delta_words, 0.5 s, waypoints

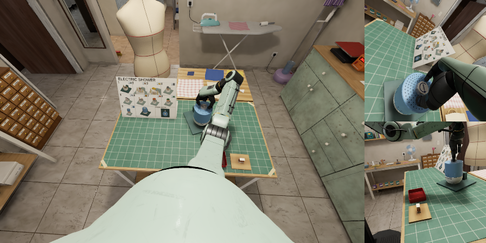R 142 694 625, 0 100 -1, -90 1 44, 32, tips 20 21 148, 20 92 150, 8 53 84, -14 49 76. Camera 1750, 0 81 58, 100 0 0

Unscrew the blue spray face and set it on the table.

R left 1 down 1 near 1 cw 41 close 2t499501500i500499500m500499504r500500502
